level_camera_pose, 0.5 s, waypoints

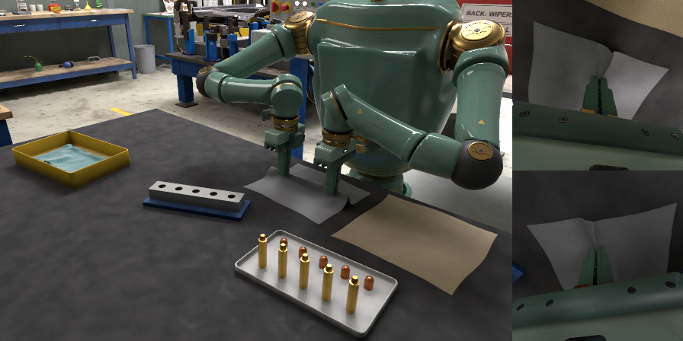R 73 452 932, -1 100 -1, 68 1 73, 2. L 184 451 829, 0 100 0, -68 0 -74, 2. Base. Camera 486, 0 44 90, 100 0 0
R518613483499600499568501573002 L546613457500600500432500426002 B500500500

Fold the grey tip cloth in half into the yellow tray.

R518596483500600499568501573002 L546596457500600500432500426002
